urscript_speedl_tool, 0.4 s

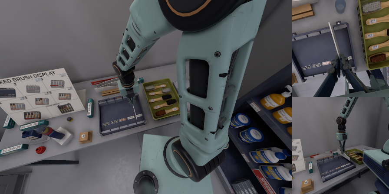R -85 568 320, 0 100 -1, 96 0 29, 2. Base. Camera 695, 0 85 53, 100 0 0

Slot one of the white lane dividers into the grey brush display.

speedl(in_tool([-0.014, -0.009, 0.078, -0.01, 0.02, 0.05]), a=5)
rq_move(254)
set_base([0.000, 0.000, 0.000])
